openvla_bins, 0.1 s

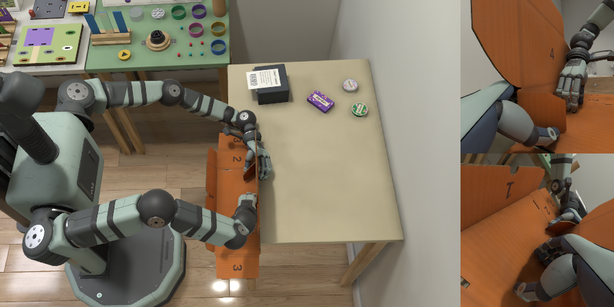R 52 185 1418, 14 46 88, 6 -89 46, 53, tips 15 8 104, 17 75 105, 3 73 105, -10 74 102. L 77 71 1463, -20 98 2, -68 -16 71, 47, tips 14 -11 104, 17 -72 105, 3 -69 105, -10 -69 102. Base. Camera 2155, -5 -47 -88

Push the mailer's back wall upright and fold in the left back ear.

128 128 128 128 128 128 171 128 128 128 128 128 128 128 128 128 128 128 128 127 130 130 128 128 128 142 128 128 128 128 128 128 128 128 128 128 128 128 128 128 128
